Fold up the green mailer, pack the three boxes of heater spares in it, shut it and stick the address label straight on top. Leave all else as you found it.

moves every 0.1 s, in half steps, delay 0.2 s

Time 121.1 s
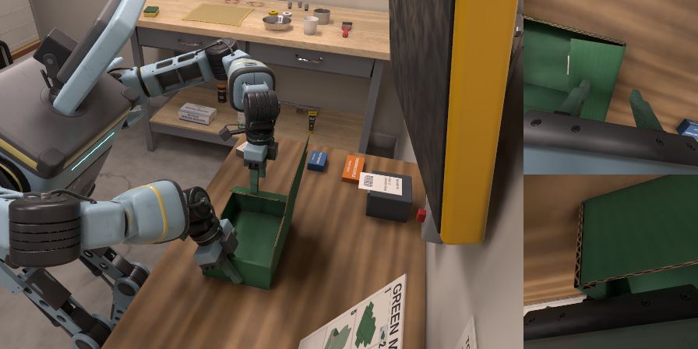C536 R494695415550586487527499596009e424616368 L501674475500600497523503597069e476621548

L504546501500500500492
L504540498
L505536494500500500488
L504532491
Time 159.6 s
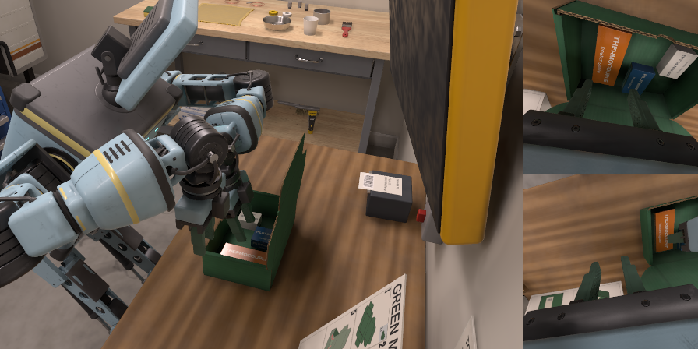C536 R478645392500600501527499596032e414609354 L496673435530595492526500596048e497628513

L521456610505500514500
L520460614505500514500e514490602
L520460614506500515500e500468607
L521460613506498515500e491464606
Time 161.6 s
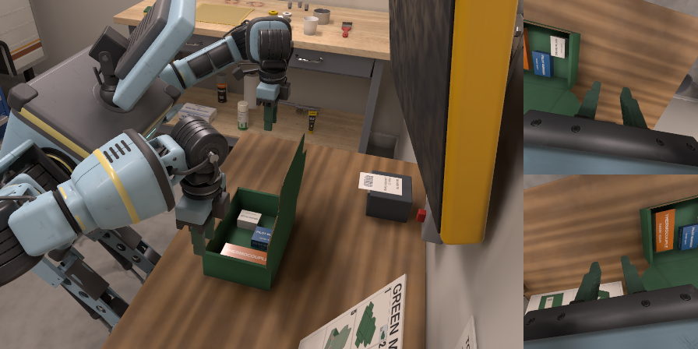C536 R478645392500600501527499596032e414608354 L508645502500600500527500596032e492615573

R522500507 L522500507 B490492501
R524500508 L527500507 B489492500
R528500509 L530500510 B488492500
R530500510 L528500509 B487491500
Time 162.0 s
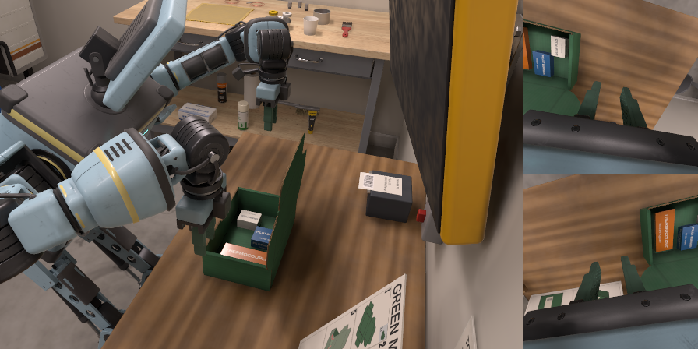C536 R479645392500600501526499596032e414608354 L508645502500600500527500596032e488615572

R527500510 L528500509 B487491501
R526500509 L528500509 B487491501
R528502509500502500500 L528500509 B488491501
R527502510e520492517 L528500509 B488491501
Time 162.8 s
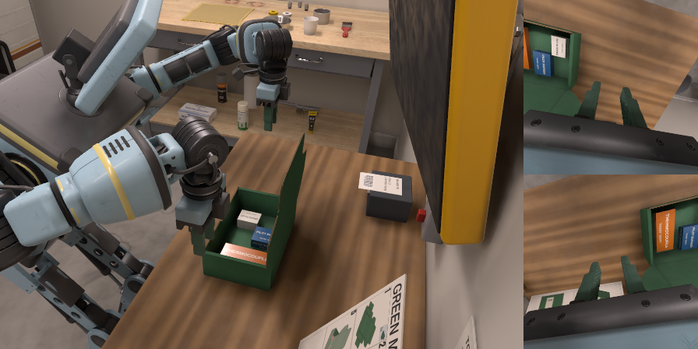C536 R478645392500600501527500596032e412606357 L508645502500600500526500596032e477617566

R512500504 L512502504 B495496500
R506500502 L506500502
B499499500
hold
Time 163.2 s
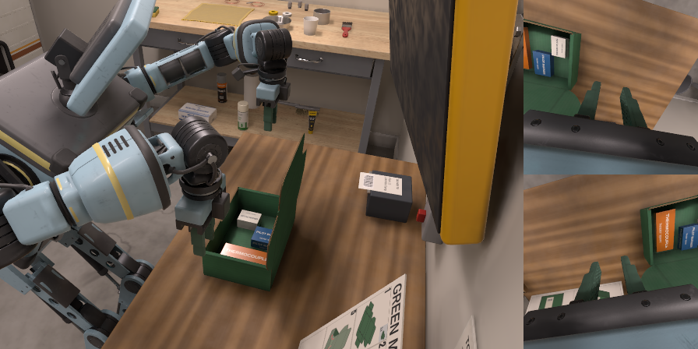C536 R478645392500600501527499596032e411606357 L508645502500600500526500596032e474618565

L500500500
hold
hold
hold
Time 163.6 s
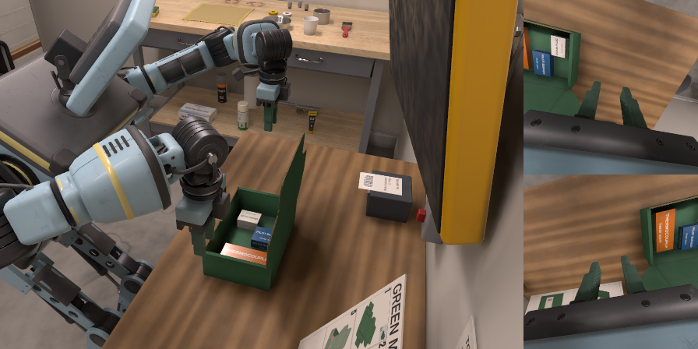C536 R478645392500600501527500596032e411606357 L508646502500600500526500597032e473618565

R527486497510464487500
R551472495519428474500
R559468494524414468500e504524488
R560470497522414467500e509522494
R560476502522414467500
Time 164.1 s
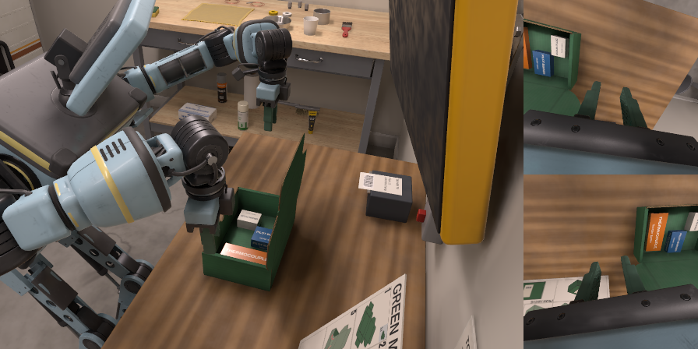C536 R484642392508599508501492600032e412608356 L508645502500600500526500597032e473618565

R561488508522412467500 L500496497497498500468
R562502514522412467500 L498472476487492500500e494478495
R560512520522416467500 L494444451477486501500e491464486
R552516521520426470500 L492426434470482500500e492462477
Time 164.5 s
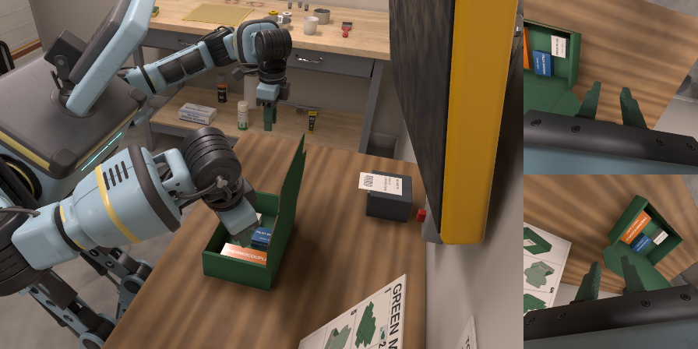C536 R496637392519592533438485577032e417615357 L508645501500600499526501597025e473618565

R541516518515440476500 L493420425466480499500
R524508511508466486500 L503426415466478499500
L512436407463476500500
L522450399463478500500
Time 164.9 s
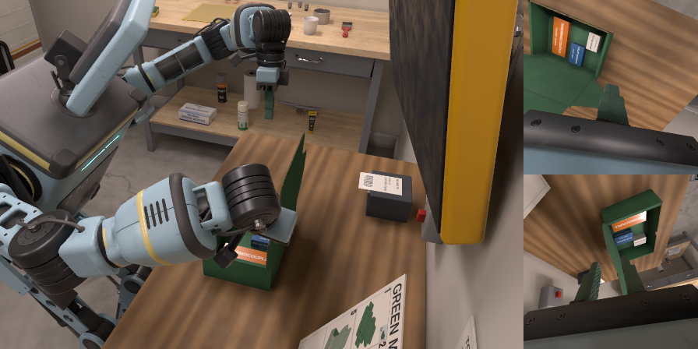C536 R508640395513583554405494532032e429622365 L507631488501598479514521597000e472610560

R498500499500500500500 L531462398463478500500
L540476395463478500500
L542486397463478500500
L537502406466480499500
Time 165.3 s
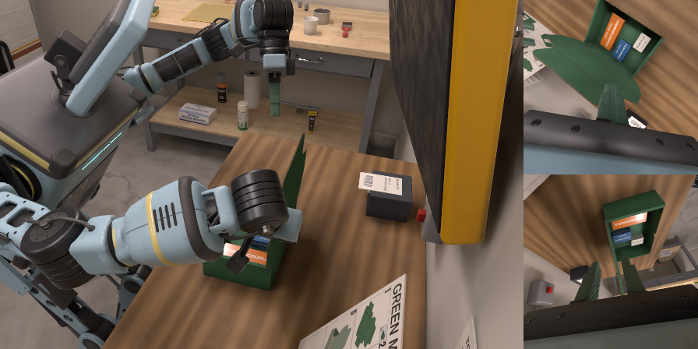C536 R509640396512582556404496527032e430623367 L511619468507589454498546589000e474609550

L532514419471482499500
L527516440478486499500
L518512459486492499500
L510506480493496500500
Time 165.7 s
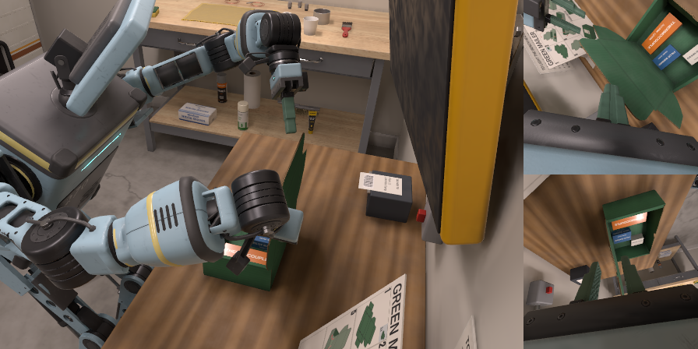C536 R509640396512582556404496527032e430623367 L519618448515575436485566574000e476613541

hold
hold
hold
L498512496
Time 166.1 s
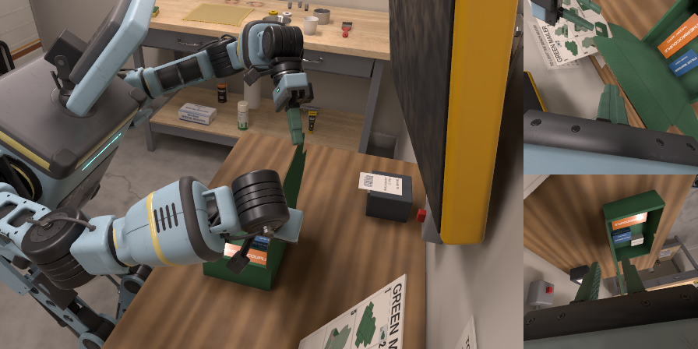C536 R509640396512582556404496527032e430623367 L522620442517571432482571569000e477615539

L496522495e501506508
L496522495e500506510
L496514499e500504510
L485512504
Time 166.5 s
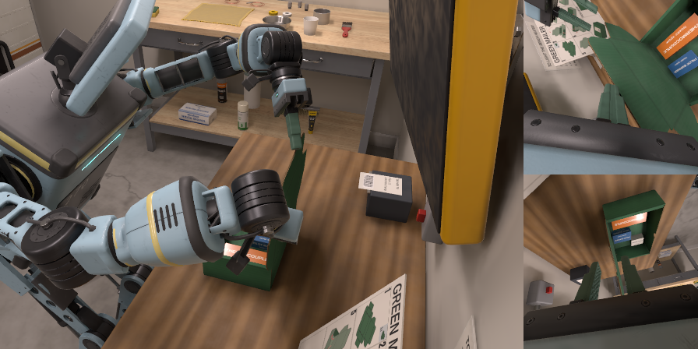C536 R509640396512582556404496527032e430623367 L521623441517571432482570569000e478616539

L475516507
L468518509
L468520509
L468522509
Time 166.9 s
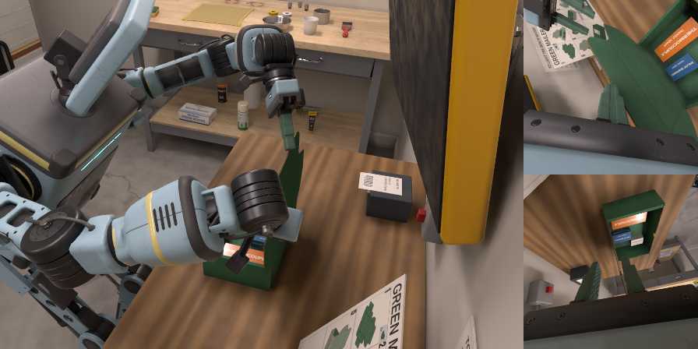C536 R508640396512582556404496527032e430623367 L517624442518570431482571568000e478616543

L467524511
L459530512
L452540514e495506536
L452550514e495508536
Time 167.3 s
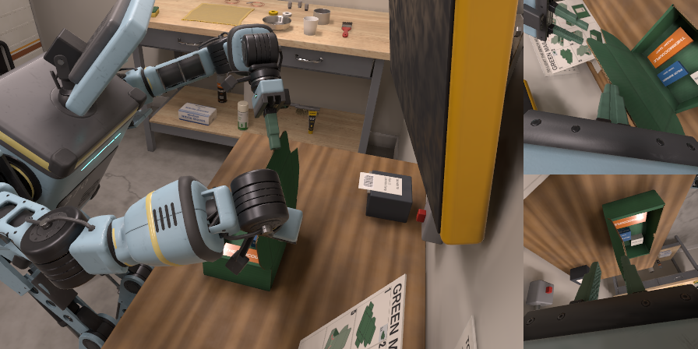C536 R508640396512582556404496527032e430623367 L509625445518570431483572567000e477617548

L462562511e499514529
L477570508
L486568505
L493554502
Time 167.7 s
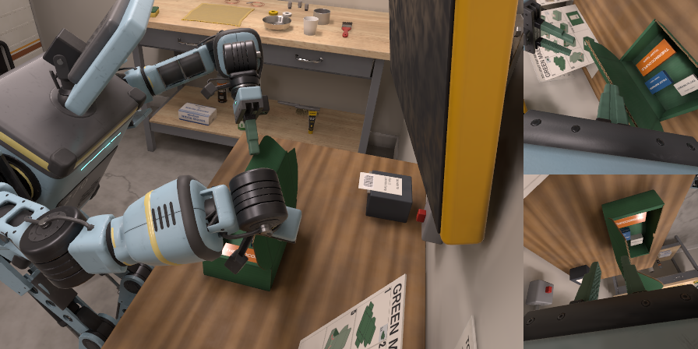C536 R508640396512582556404496527032e430623367 L499633447518570431482571568000e476618556

L499550502
L507546500500500500500
L514544498
L521538495
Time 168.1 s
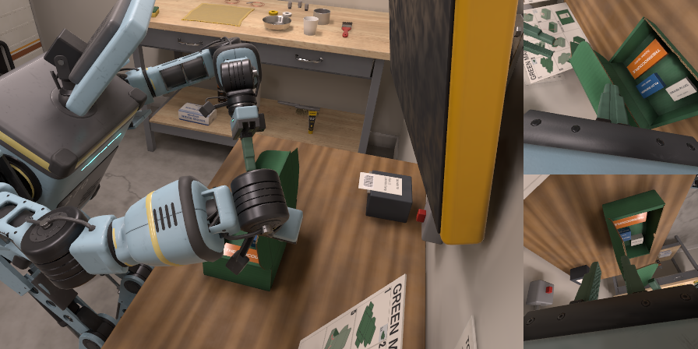C536 R508640396512582556404496527032e430623367 L498643448518571431482571568000e477623559

L524532495
L517520497e502502494
hold
hold
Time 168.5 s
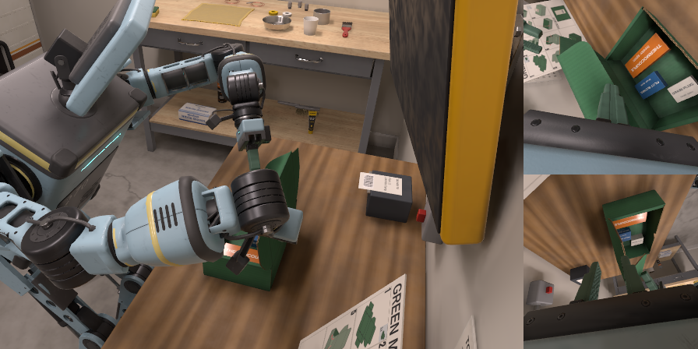C536 R509640396512582556404496527032e430623367 L502650447517570431482571568000e478627558

hold
L488486509
L475470517
L468464526
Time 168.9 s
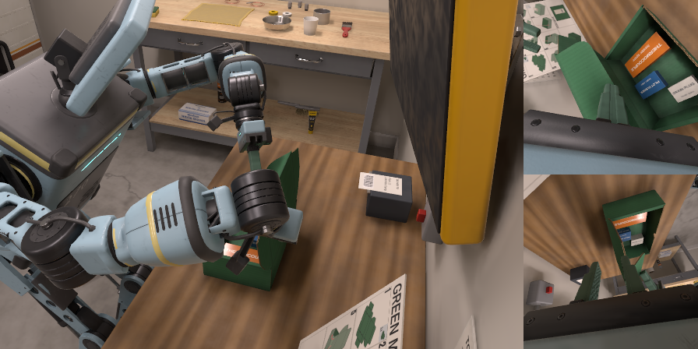C536 R509640396512582556404496527032e430623367 L502650447517570431482571568000e478626558

L471470539502502501500
L491484566500512500500
L515500594500520500500
L529512611502524501500e471540583
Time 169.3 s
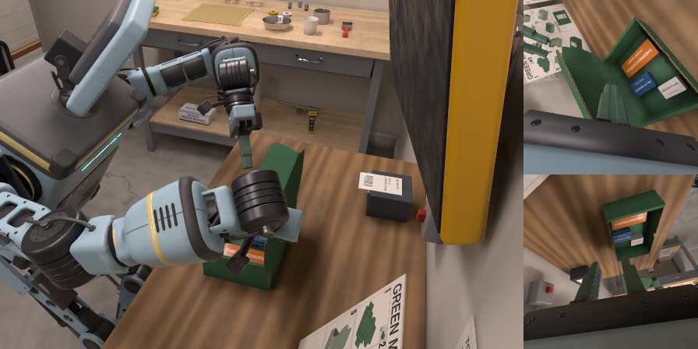C536 R509640396512582556404496527032e430623367 L495643454516571431483571569000e476624563

L534512612502528501500e469534572
L549514601500528500500
L567518587500528500500
L589522568502530501500
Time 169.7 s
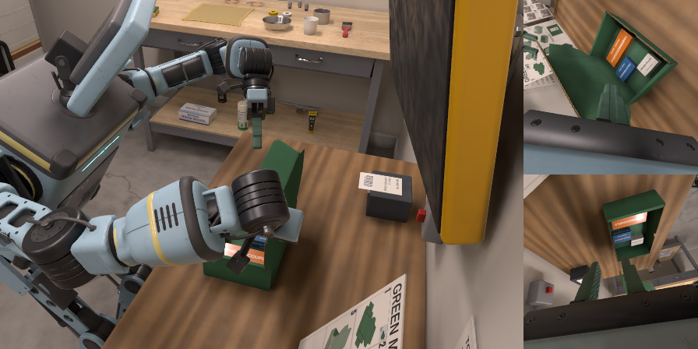C536 R509640396512582556404496527032e430623367 L502645477504571429496571571000e470631580

L601524548502528501500
L596530521500526500500
L580534500500524500500e540500420
L554532480501518498500
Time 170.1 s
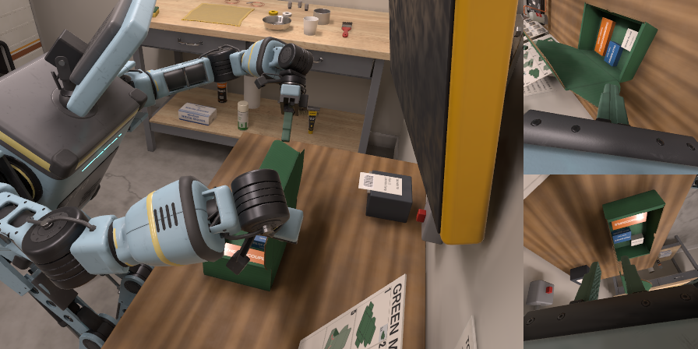C536 R509640396512582556404496527032e430623367 L521649491489570430510571570000e472637578

L530524473501510498500
L511514481
hold
L501500498501500498500
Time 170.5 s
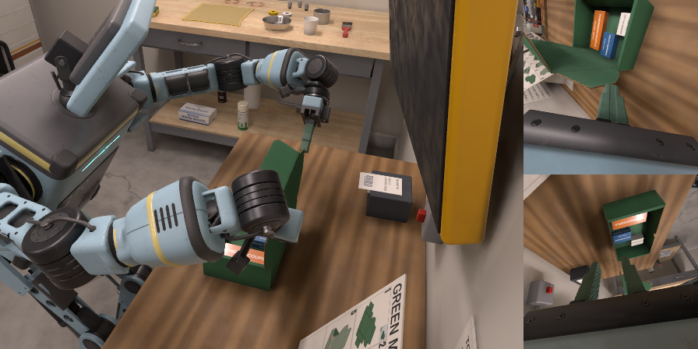C536 R509640396512582556404496527032e430623367 L531655487480570431519571568000e478638564

hold
hold
R497530518498500493490 L498500496
R494558535495500486500e467530451 L499500492
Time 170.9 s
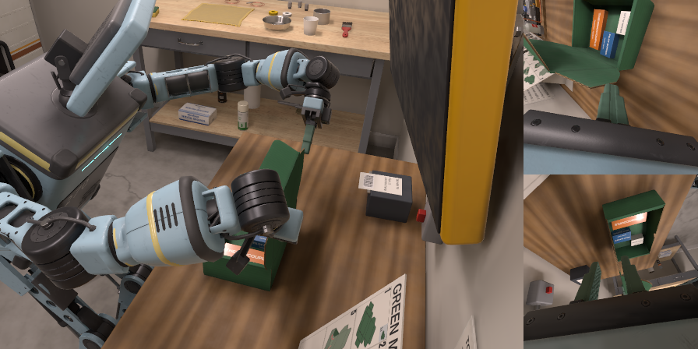C536 R509640396512582556404496527032e430623367 L531655487481571432519571568000e479638563

R497562538498500489500e477528463 L498500489
R505548531 L498500489
R506530519
hold
